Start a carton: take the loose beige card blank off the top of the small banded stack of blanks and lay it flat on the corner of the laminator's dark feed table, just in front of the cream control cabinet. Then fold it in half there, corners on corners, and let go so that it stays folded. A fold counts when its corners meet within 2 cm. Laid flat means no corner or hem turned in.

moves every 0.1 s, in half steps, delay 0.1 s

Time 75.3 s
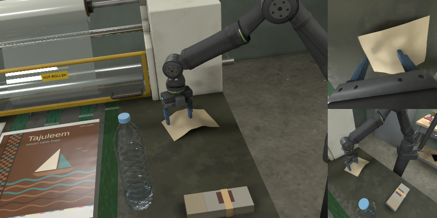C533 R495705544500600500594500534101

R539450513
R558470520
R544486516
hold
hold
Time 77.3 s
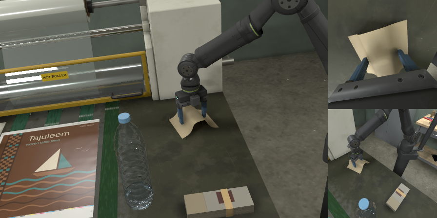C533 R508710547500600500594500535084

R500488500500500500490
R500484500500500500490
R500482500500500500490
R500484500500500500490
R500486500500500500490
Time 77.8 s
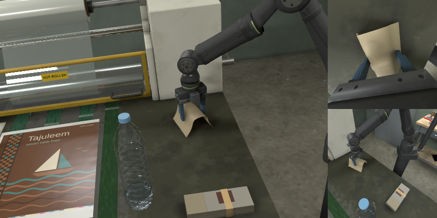C533 R508706547500600500594500535065

R500488500500500500490
R500490500500500500490
R500490500500500500490
R500492500500500500490
R500492500500500500490
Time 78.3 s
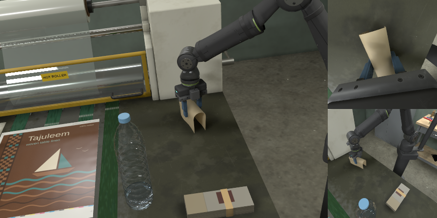C533 R508703547500600500594500535044

R500492500500500500490
R500492500500500500490
R500496500500500500490
R500498500500500500490
R500500500500500500490
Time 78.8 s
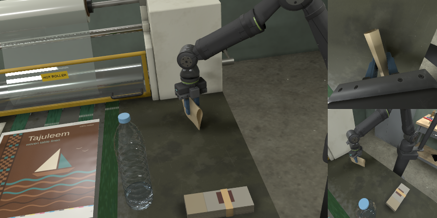C533 R508702547500600500594500535017

R500500500500500500492
R500500500500500500492
R500496500
R500492500500500500495
R500492500
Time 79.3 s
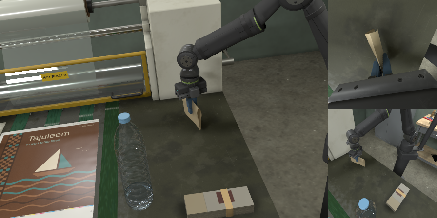C533 R508701547500600500594500535002

R500494500
hold
hold
hold
R492502497494494513500
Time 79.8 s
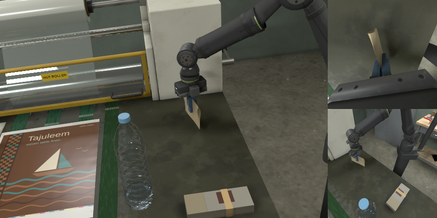C533 R508700547500600500594500535002

R483504492488488527500
R481506491485488534500
R477508487483490536500
R474508486483496538500
R470508484483498538500
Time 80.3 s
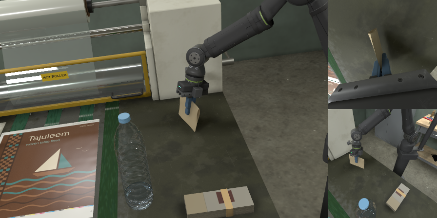C533 R503702545475596488587528541002

R470510484483500536500
R468512484483500538500
R472512484481500538500
R479516489481500538540
R487520494483500536540
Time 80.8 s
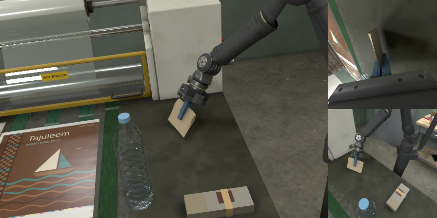C533 R496704540445579474572561534002

R493524495483500534540
R498514500489500523540
R503504504
R510500503503500494500
R513502506508500485500
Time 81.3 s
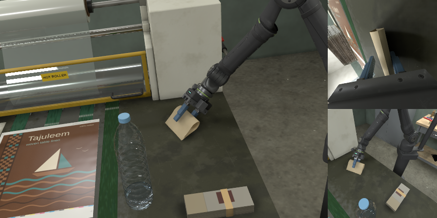C533 R495708540431565467559576527045

R521500509511500479500
R530500514514500474500
R540500519514500470500
R544498522514500470500
R546492522514500472500
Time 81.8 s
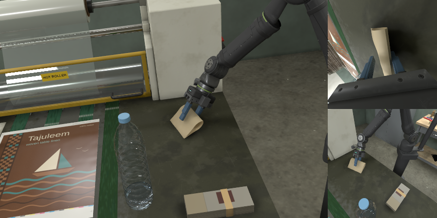C533 R504708544450583476575556535045

R544486520512502473500
R534478517511514475500
R521474511509526479507
R511474506507534481500
R507480505504536482500
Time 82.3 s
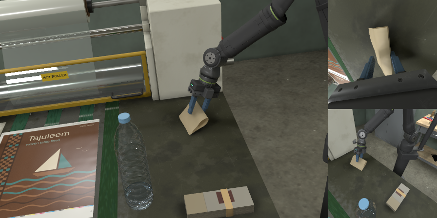C533 R512703548464593488588537529045

R504486501504536484500
R502492500502536486512
R500498500500536486500
R500500500500536486500
R500498500500538486500
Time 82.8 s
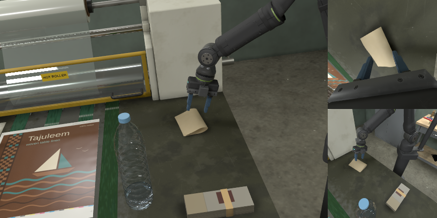C533 R512701549476597500597524498057

R500498500500538488505
R498498500498538488500
R498500498498536488500
R498500500495538489500
R498500500495536491508
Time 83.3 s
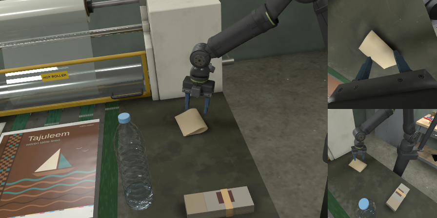C533 R512700548489599505593512465062

R498498500495538491500
R496498498495536491500
R498500498495538493500
R496500498495538493500
R496500499495538495500
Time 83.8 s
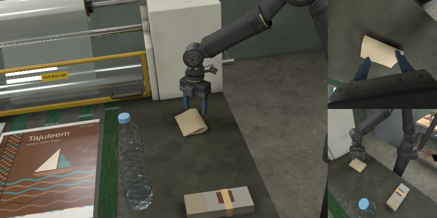C533 R511700548498600502573503432070

R494500499497534496500
R498500498498522498500
hold
R500500500500502500500
hold
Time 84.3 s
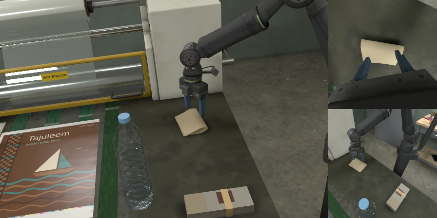C533 R511700548500600500560500420070

hold
R504508501500514500500
R510516501500530500500
R512518500500538500500
R512518500500538500500
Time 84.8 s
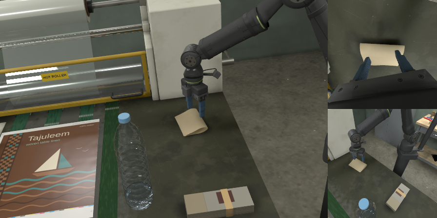C533 R512702548500600500549500413070

R510518499500538500500
R510522501500536500500
R506530499500522500500
R504538501500508500500
R500536500
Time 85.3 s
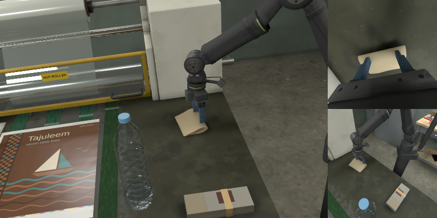C533 R514709548500600500523500403070

R500530500
R500522500
R500516500
R500514500
R500514500
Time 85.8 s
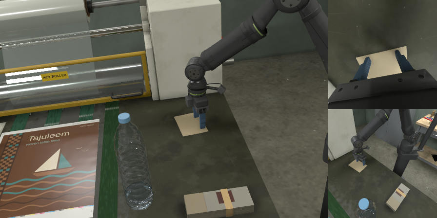C533 R514715548500600500523500403070

hold
hold
R500502498
R500488498
R500466500
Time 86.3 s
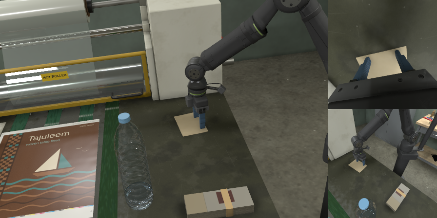C533 R514713548500600500523500403070

R500448500500500500520
R494424499
R484408496500500500540
R474400495
R471404494
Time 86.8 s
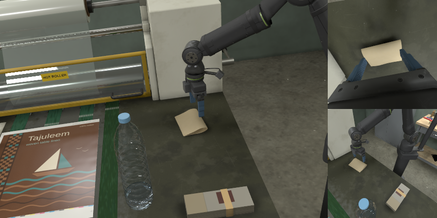C533 R511693547499600500523500403110

R471416494
R474436495
R482462496
hold
hold
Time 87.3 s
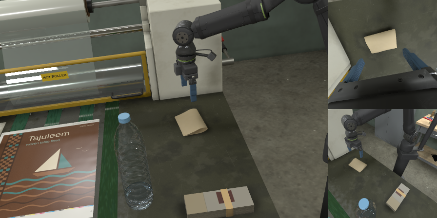C533 R506679546500600500523500403110

hold
hold
hold
hold
hold
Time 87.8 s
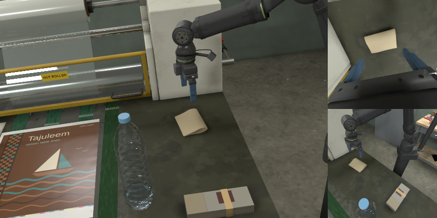C533 R506679546500600500523500403110

hold
hold
hold
hold
hold
